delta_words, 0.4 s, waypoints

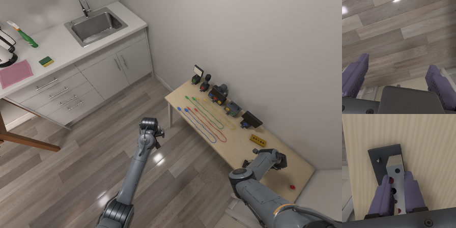R 577 965 90, 0 100 1, 56 0 83, 20. L -100 793 225, 0 100 0, 98 0 22, 94. Base. Camera 1038, 0 90 43, 100 0 0

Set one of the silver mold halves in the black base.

R left 6 down 4 near 7 tipaway 0 close 20 L right 0 B500500500
